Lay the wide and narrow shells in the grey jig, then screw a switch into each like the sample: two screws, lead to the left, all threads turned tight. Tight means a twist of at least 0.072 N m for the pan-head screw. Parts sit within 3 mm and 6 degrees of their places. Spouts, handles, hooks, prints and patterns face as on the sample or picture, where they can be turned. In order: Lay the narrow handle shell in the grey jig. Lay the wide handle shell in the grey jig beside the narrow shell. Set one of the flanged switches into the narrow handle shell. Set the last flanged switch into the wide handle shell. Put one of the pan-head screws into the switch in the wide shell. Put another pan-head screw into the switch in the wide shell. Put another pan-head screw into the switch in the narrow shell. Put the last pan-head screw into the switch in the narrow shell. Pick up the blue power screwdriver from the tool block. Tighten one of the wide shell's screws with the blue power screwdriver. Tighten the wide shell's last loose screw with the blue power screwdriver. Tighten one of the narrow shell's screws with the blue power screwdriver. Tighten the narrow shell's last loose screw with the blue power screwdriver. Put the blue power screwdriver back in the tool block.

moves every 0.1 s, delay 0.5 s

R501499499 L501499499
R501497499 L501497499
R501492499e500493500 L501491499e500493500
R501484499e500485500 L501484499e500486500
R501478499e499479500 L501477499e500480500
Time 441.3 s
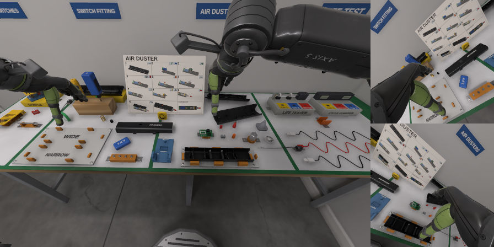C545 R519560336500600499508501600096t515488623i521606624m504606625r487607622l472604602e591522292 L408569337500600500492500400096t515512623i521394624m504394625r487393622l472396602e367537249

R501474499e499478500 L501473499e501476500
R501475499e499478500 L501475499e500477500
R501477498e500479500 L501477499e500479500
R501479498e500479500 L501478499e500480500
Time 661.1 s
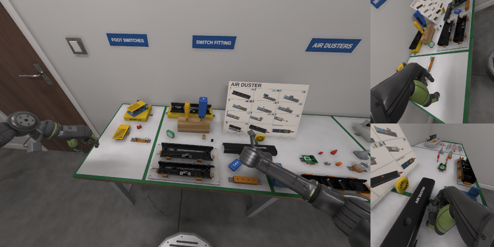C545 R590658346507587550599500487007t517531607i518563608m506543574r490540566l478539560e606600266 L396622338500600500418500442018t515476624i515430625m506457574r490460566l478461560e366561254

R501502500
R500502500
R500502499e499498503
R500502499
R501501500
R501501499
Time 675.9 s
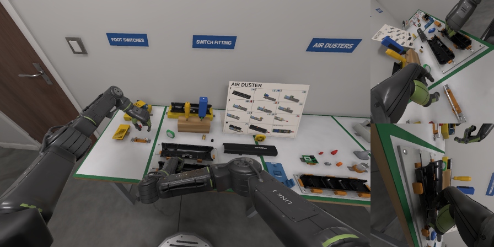C545 R496650323569571516479498598000t518535606i519554608m507543568r490541561l478540555e543598294 L444633375500600500401500510018t515476624i515430625m506457574r490460566l478461560e416579308

R500500499e500507495
Re500507495
R501500498
Re501506495
R502500499
Re501506495
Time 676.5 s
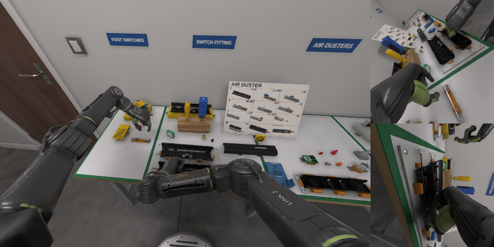C545 R496651323569571516479498598000t518535606i519554608m507543568r490541561l478540555e543599293 L444633375500600500401500510018t515476624i515430625m506457574r490460566l478461560e416579308

hold
R501500500e500506496
Re500507495
hold
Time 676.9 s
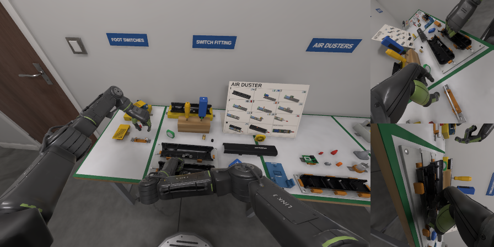C545 R496651323569571516479498598000t517535606i519554608m507543568r490541561l478540555e543602291 L444633375500600500401500510018t515476624i515430625m506457574r490460566l478461560e416579308

hold
hold
R500500498e499504496
Re499506494
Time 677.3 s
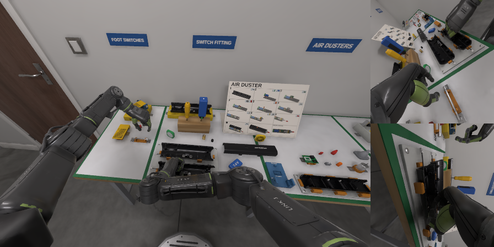C545 R496651323569571516479498598000t517535606i519554609m507543568r490541561l478540555e544604290 L444633375500600500401500510018t515476624i515430625m506457574r490460566l478461560e416579308

hold
hold
hold
hold
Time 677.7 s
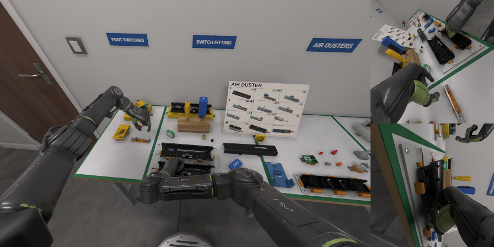C545 R496651323569571516479498598000t517535606i519554609m507543568r490541561l478540555e544605289 L444633375500600500401500510018t515476624i515430625m506457574r490460566l478461560e416579308

Rt500501500i500500499m500500501l500500501
Rt500498501i499505500m500500502r500500502l501499502
Rt500495501i499509500m500501504l501499504
Rt500494501i499509500r500500502l501499503
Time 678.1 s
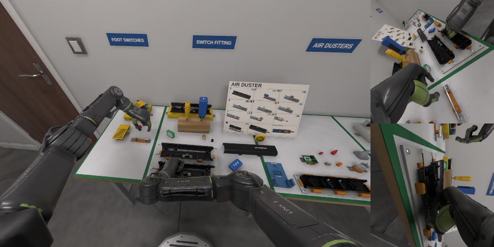C545 R495651323569571516479498598000t517535606i519554608m507543568r490541561l478540555e544607287 L444633375500600500401500510018t515476624i515430625m506457574r490460566l478461560e416579308

Rt500496500m500500502r500500502l500500502
Rm500500502r500500502l500500501
Rr500500502
hold
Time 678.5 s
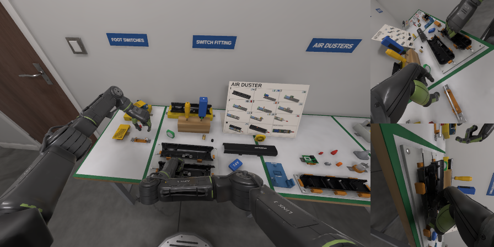C545 R495652323569571516479498598001t517535606i518557608m507543570r490541562l479539556e544607287 L444633375500600500401500510018t515476624i515430625m506457574r490460566l478461560e416579308

hold
hold
hold
R501498499e499504496
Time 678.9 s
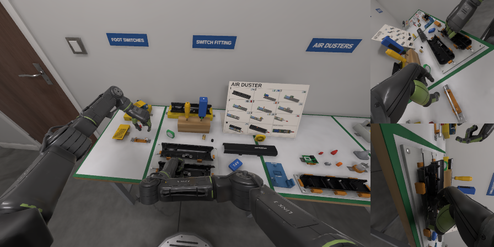C545 R495652323569571516479498598009t517530607i518564608m507544573r490541565l479539559e544607287 L444633375500600500401500510018t515476624i515430625m506457574r490460566l478461560e416579308

R501497499e499506495
R501496499e499504496
Re499502498
R501498499
hold
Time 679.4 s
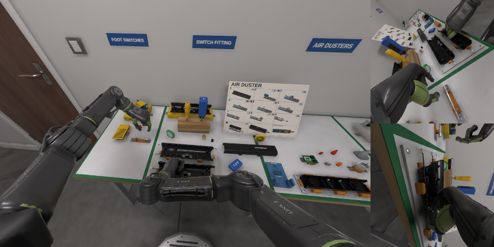C545 R495652323569571516479498598010t517530607i518564608m507544574r490541566l479539559e544607287 L444633375500600500401500510018t515476624i515430625m506457574r490460566l478461560e416579308

hold
hold
R500490499e499501499 L493496491500496500500
R501482500e500512487 L483494484500492500500
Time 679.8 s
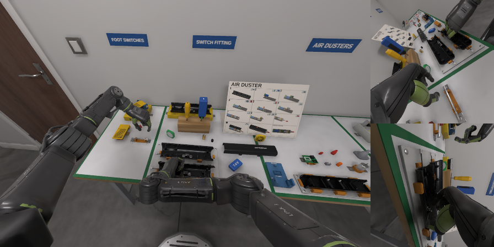C545 R495651323569571516479498598010t517530607i518564608m507544574r490541566l479539559e544609286 L444633375500600500401500510018t515476624i515430625m506457574r490460566l478461560e416579308

R505477503500501503500e504513486 L473492477501489500500
R510475507500503507500e509507493 L469490472501486499500
R514469514499504512500e514501501 L465489469500484499500
R518465518499506515500e517497506 L464488468500484499500
R520463521499507517500e517493509 L463488468500484500500e459488457
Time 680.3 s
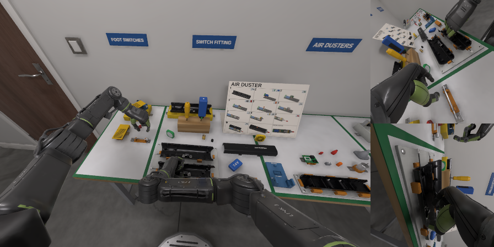C545 R495648323568571516479498598010t517530607i518564608m507544574r490541566l479539559e543609285 L442633373500600499400500506018t515476624i515430625m506457574r490460566l478461560e413580306

R520462521499506518500 L462488467499484500500
R520461520499506518500 L461488467499483500500
R520461520499507517500 L462489468500483500500
R521461520499507517500 L466489471500486500500
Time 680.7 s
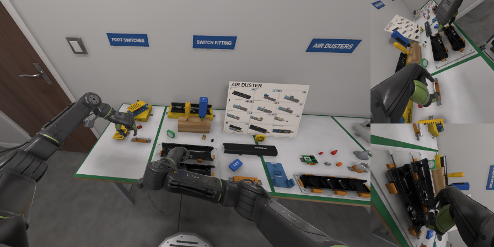C545 R499638327561578513483497598010t517530607i518564608m507544574r490541566l479539559e548613282 L430630364500600500401500488018t515476624i515430625m506457574r490460566l478461560e393583291

R521463520499506518500 L470491475500488500500
R520465519499506517500e512484513 L478493481500490500500
R518467517499506515500e518478517 L484494486500493500500
R515473514499505512500e517479515 L492496493
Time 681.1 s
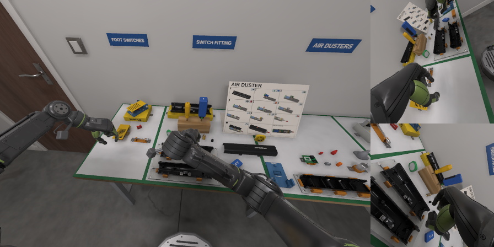C545 R507621337536593506495496600010t517530607i518564608m507544574r490541566l479539559e555610285 L410624348500600500408500460018t515476624i515430625m506457574r490460566l478461560e375576271

R511481510499503509500e514484510 L498498497500499500500
R506489505500502505500e508491505
R502495500
hold
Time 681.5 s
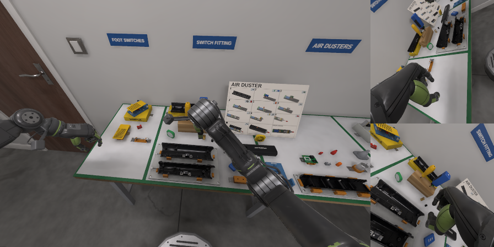C545 R514605346511599501505498600010t517530607i518564608m507544574r490541566l479539559e560605290 L398621339500600500416500445018t515476624i515430625m506457574r490460566l478461560e367564256

hold
L501499499
Rt501497504i499504506m499500504r500499501
Rt501486514i499516515m499502520r500497512l500499504
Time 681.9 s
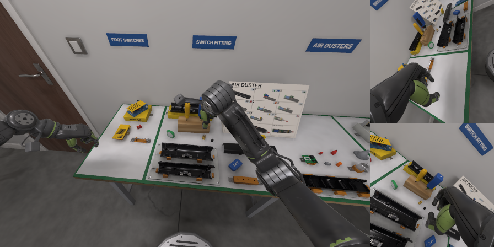C545 R517599350500600500510500600010t517530607i518564608m507544574r490541566l479539559e566598294 L397621338500600500418500443018t515476624i515430625m506457574r490460566l478461560e366560253

Rt501471517i501531516m497523542r498508538l501501526
Rt500466511i504531509m498554544r497540553l497524546
Rt498474502i505522500m499552527r496565539l492559538
Rt497487498m501533508r499548516l491559515
Rt497495499i501503499m500516500r501524500l496537495
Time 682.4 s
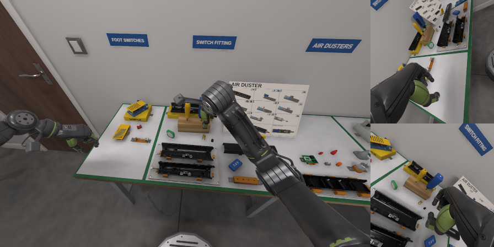C545 R517599349500600500510500599010t517530607i518565608m507544574r490541566l479539559e566598294 L397621338500600500417500444018t515476624i515430625m506457574r490460566l478461560e367560253

Rr501512498l500514494
Rt500499500m500505499l501506497
hold
R501498504t500511502i500489501m500490500r500489499l501491504
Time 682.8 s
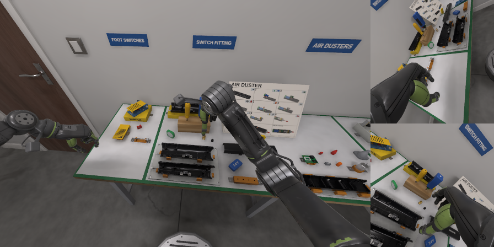C545 R517599349500600500510500600088t518493624i520603625m504590625r487577623l475565609e566598294 L397621338500600500417500444018t515476624i515430625m506457574r490460566l478461560e366560253

R502494513t500512501i500488501m500488500l501492504e504487508
R502490523t500514501i500488500m500488500r500489500l500494503e509476514
R504487532t500510500i500492500m500489500r500495500l500493503e509468517
R504484539t500504500i500498500m500498500r500493500e507462517
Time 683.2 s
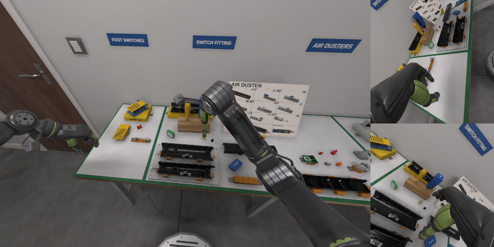C545 R517599349500600500510500600096t515488623i521605625m504606625r488606622l472603603e566598294 L397621338500600500417500444018t515476624i515430625m506457574r490460566l478461560e366560253

R504482543t500502500i500498500m500497500r500497500l500499500e505456517
R504482545t500503500r500497500l500498500e501453516
R505482545501500501500t500502500i500498500m500497500e490460514
R505482546t500504500m500499500e479467511
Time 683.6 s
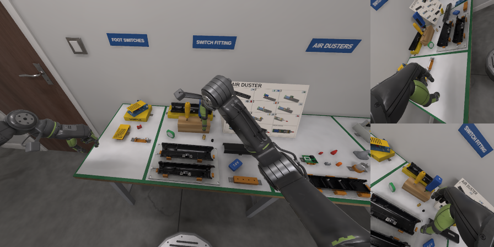C545 R518597354501600500510500600081t515499625i521593626m504596625r488595621l472596606e568593297 L397621338500600500417500444018t515476624i515430625m506457574r490460566l478461560e367561253

R504484546t500500499m500499500
R503493539t500504500i500498500m500498500
R502512524t500498500i500499500m500499500l500502499
R502523512
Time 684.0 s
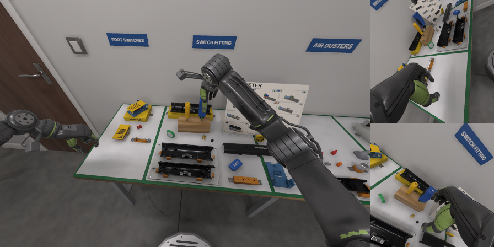C545 R519590374501600499510501599068t515506625i521588626m504589625r488589622l473589609e570574304 L397621338500600500417500444018t515476624i515430625m506457574r490460566l478461560e366560253

R502523504i500501500
R502516500l499502499
hold
hold
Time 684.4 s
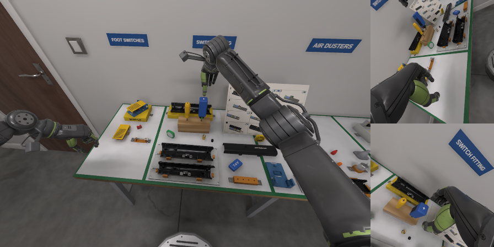C545 R521585393500600499510501599063t515509624i521587626m504587625r488588622l473586610e559561308 L397621338500600500417500444018t515476624i515430625m506457574r490460566l478461560e366560253

R500499498
hold
hold
hold
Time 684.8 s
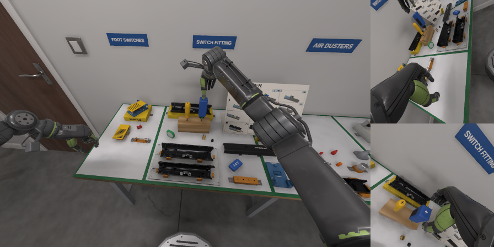C545 R521594397500600500510500600065t515507624i521587626m504587625r488588622l474584611e557564308 L397621337500600500417500444018t515476624i515430625m506457574r490460566l478461560e366560253

R502498498
hold
hold
R501499498
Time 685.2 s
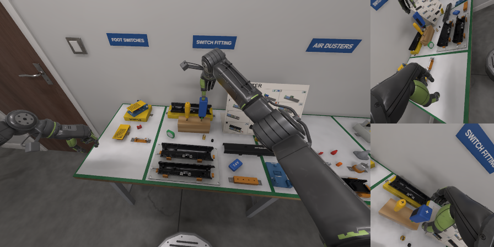C545 R521594397500600500510500600065t515507624i521587626m504587625r488588622l474583611e557565308 L397621337500600500417500444018t515476624i515430625m506457574r490460566l478461560e366560253

hold
R501500498
R501506499500499500500
R501514500500498500500
R501519500500498500500
R501520499
R502520498
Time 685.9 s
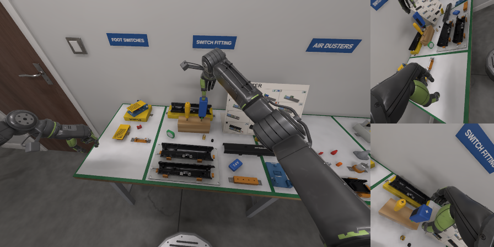C545 R521594397500600500510500600065t515507624i521587626m504587625r488588622l474583611e557565308 L397621337500600500417500444018t515476624i515430625m506457574r490460566l478461560e366560253

R501519498
R501516498
R501513499
R501508499
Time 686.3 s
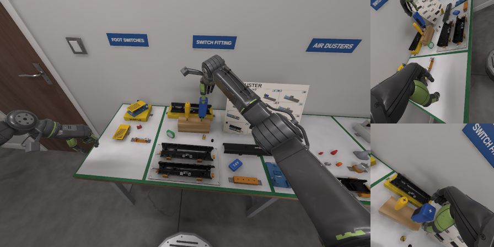C545 R521600397500600500508500600065t515507624i521587626m504587625r488588622l474583611e557567307 L397621337500600500417500444018t515476624i515430625m506457574r490460566l478461560e366560253

hold
hold
hold
hold
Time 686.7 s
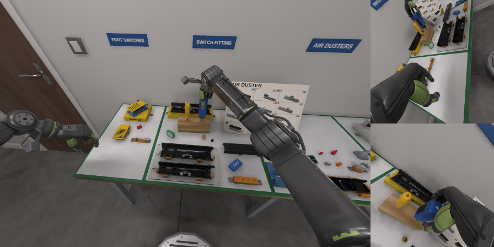C545 R521609397500600500508500600065t515507624i521587626m504587625r488588622l474583611e557572306 L397621337500600500417500444018t515476624i515430625m506457574r490460566l478461560e366560253

hold
Rt500505500i500496500m500495500r500495500l499503498
Rl499503498
Rt500505500i500496500m500495500r500495500l499503498
Rt500504500i500496500m500495500r500495500l499503498
Rt500504500i500495500m500495500r500495500l499504498
Rt500504500i500495500m500495500r500495500l499506498
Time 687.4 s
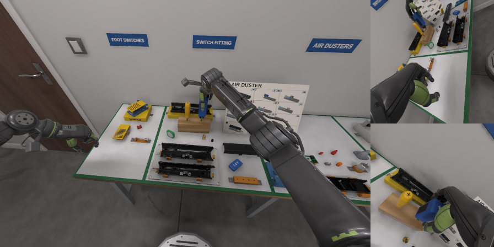C545 R521611397500600500508500600065t515507624i521587626m504586625r488588622l474583611e557573306 L397621337500600500417500444018t515476624i515430625m506457574r490460566l478461560e366560253

Rt500504500i500495500m500495500r500495500l499508498
Rt500504500i500494500m500495500r500495500
Rt500504500i500494500m500495500r500495500
Rt500504500i500494500m500499500r500495500
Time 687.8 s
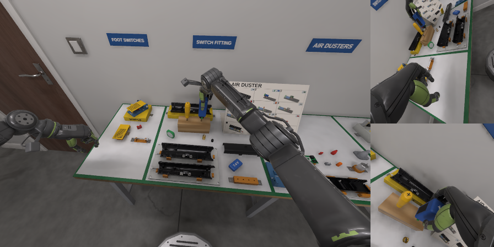C545 R521611397500600500508500600052t515513624i521581626m504579625r488580622l474582611e557573306 L397621337500600500417500444018t515476624i515430625m506457574r490460566l478461560e366560253

Rt500501500i500498500m500499500r500493500
Rt501516497i500492498m500495499
Rt502533490i500483495m500490497r500496499l500499500
Rt503538487i499481494m500490496r500495498
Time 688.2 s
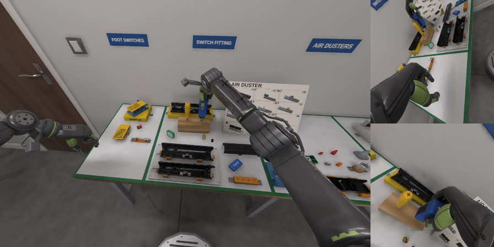C545 R521611397500600500508500600042t515517625i521575626m504574626r488575622l473588609e557573306 L397621337500600500417500444018t515476624i515430625m506457574r490460566l478461560e366560253

Rt502532490i499483495m500492497r500495499l500499500
Rt502533489i499481495m500490497r500496499l500498501
Rt502534489i500480495m501489497
Rt502535488i500479494r501495499
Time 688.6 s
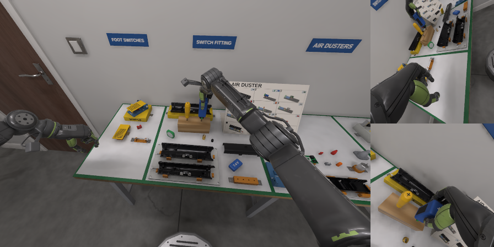C545 R521611397500600500508500600037t516519624i521571626m504572626r488569622l472590609e557573306 L397621337500600500417500444018t515476624i515430625m506457574r490460566l478461560e366560253

Rl500501500
R501493498t502537486i499478493m500488496
R501481498t502538486
R501469498t502540485i499476493m500487496r500494498
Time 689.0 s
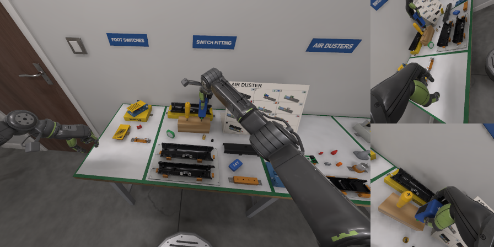C545 R521611397500600500508500600036t516521624i520572625m504572625r487568622l472588609e557573306 L397621337500600500417500444018t515476624i515430625m506457574r490460566l478461560e366560253

R500464497t503544481i500474491m501486495
R499466494
R497471488500501500500e503488502
R495477478500503500500e508496501
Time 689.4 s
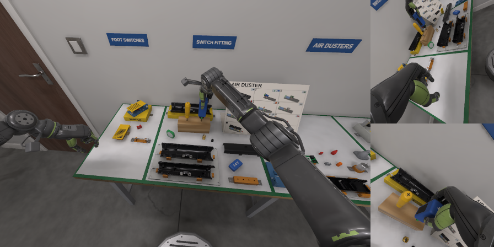C545 R521610397500600500508500600036t516521624i521572625m504571625r487568622l472588610e557573306 L397621337500600500417500444018t515476624i515430625m506457574r490460566l478461560e366560253

R492485466499505500500e511506498
R489492457500506500500e512514496
R487498452500506500500e510517495
R485499450500507500500e507512496
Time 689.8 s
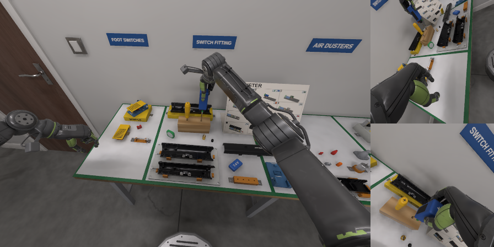C545 R521597396500600500508500600036t516521624i522571625m504571625r487568621l472588610e558567307 L397621337500600500417500444018t515476624i515430625m506457574r490460566l478461560e366560253

R485499449499507500500e510500498
R485500449499507500500e510489501
R485500449499507500500e509483502
R486505454499507500500e503483503
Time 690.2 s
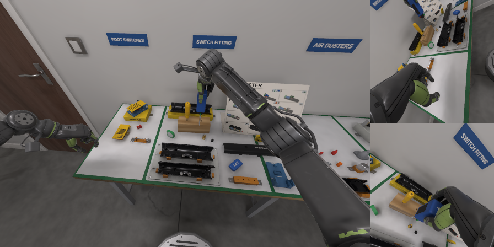C545 R517591383500600501514499599036t516521624i522571625m505571625r487568621l472588610e564570306 L397621337500600500417500444018t515476624i515430625m506457574r490460566l478461560e366560253

R490514463499506500500e501488502
R493519473499505500500e501494501
R496518483499504500500e500494501
R498514491e499495501
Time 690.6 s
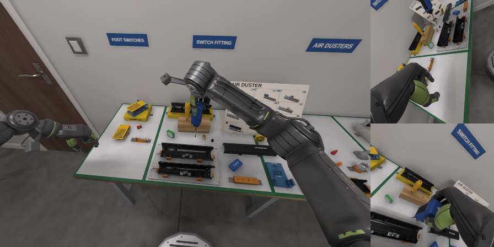C545 R509591359501600501525499597036t516521624i522571625m505571625r487568621l472588610e569571305 L397621337500600500417500444018t515476624i515430625m506457574r490460566l478461560e366560253

R500505496500501500500e499496501
Rt502544481i498474491r502494499
hold
hold
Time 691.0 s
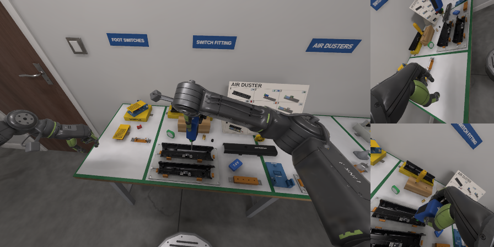C545 R505598345501600501533499594036t516521624i522571625m505571625r487568621l472588610e570566306 L397621338500600500417500444018t515476624i515430625m506457574r490460566l478461560e367560253

R502501498e501498500
R502504498e502496500
R502504498e503496500
R501502499e500493501
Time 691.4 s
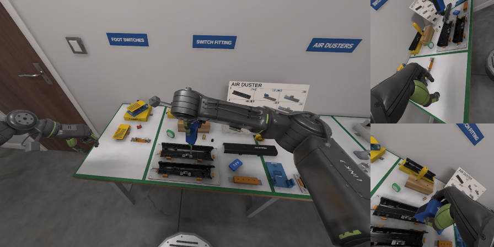C545 R504601344501600501535499594036t516521624i521571625m505571625r488568622l472588610e570565306 L397621338500600500417500444018t515476624i515430625m506457574r490460566l478461560e367560253

R501501499e500493501
R501501499e499493501
R501502498e499493501
R501501499e499493501
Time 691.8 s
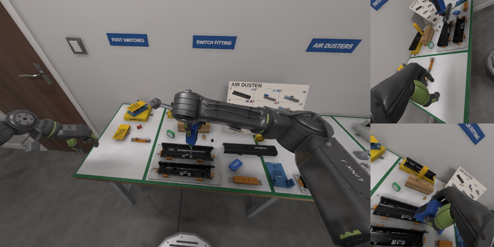C545 R505602344501600501535499594036t516521624i521571625m505571625r488568622l472588610e571564306 L397621338500600500417500444018t515476624i515430625m506457574r490460566l478461560e367560253

hold
hold
hold
hold
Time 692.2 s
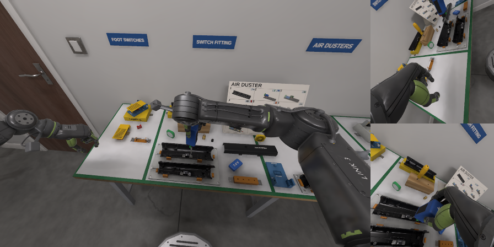C545 R505604344501600501535499594036t516521624i521571625m505571625r488568622l472588610e572561306 L397621338500600500417500444018t515476624i515430625m506457574r490460566l478461560e366560253

hold
hold
R501501498
R501503498
R501504499
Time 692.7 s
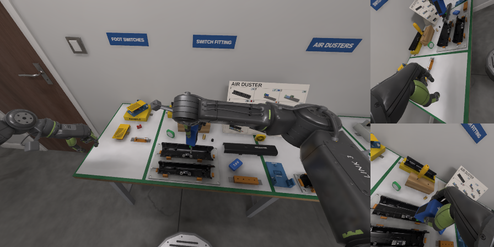C545 R505604344501600501535499594036t516521624i521571625m505571625r488568622l472588610e572559307 L397620338500600500417500444018t515476624i515430625m506457574r490460566l478461560e366560253

R501505499t501544481r501493498
hold
R502506498
hold
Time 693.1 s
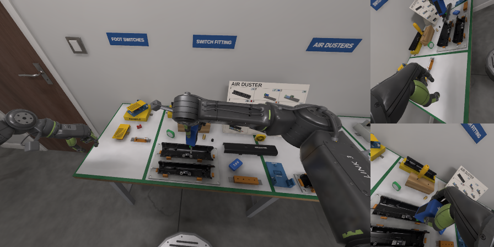C545 R505604344501600501535499594036t516521624i521571625m505571625r488568622l472588610e572559307 L397620338500600500417500444018t515476624i515430625m506457574r490460566l478461560e366560253

R502507498
hold
hold
R502508498
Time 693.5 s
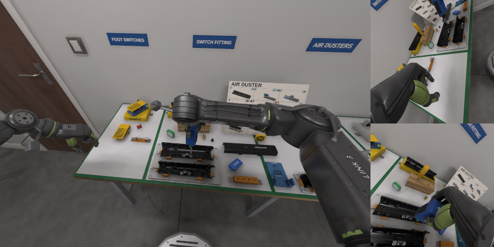C545 R505604344501600501535498594035t516521624i521571625m505571625r488568622l472588610e572560307 L397620338500600500417500444018t515476624i515430625m506457574r490460566l478461560e367560254

hold
R502508498499500500500
hold
hold
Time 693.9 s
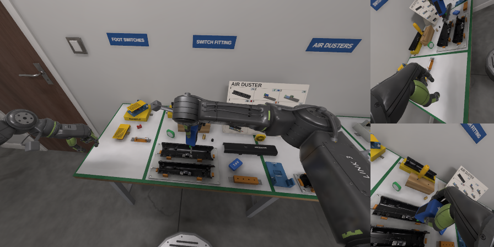C545 R505605344501600501535498594035t516521624i521571625m505571625r488568622l472588610e572560307 L397620338500600500417500444018t515476624i515430625m506457574r490460566l478461560e367561254

hold
hold
hold
hold
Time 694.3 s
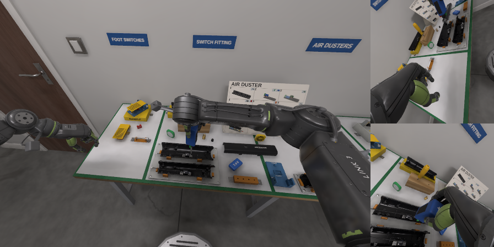C545 R505605344501600501535498594035t516521624i521571625m505571625r488568622l472588610e572560307 L397620338500600500417500444018t515476624i515430625m506457574r490460566l478461560e367561254

R502507498
hold
R502507498
hold
